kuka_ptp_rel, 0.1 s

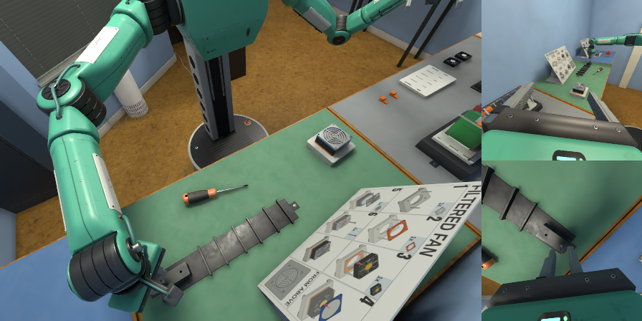R joints 83 47 -83 48 -95 88 -46, 727 -550 77, 0 1 -100, 72 -70 -1, 24. L joints 23 46 29 99 -70 90 -54, 542 465 325, 52 -83 -18, -85 -48 -23, 110. Torso joints 617. Base. Camera 884 -405 630, -49 27 -83, 53 85 -4

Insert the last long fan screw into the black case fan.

R: PTP_REL {A1 -0.45, A2 0.06, A3 0.01, A4 0.16, A5 0.00, A6 -0.44, A7 0.10}
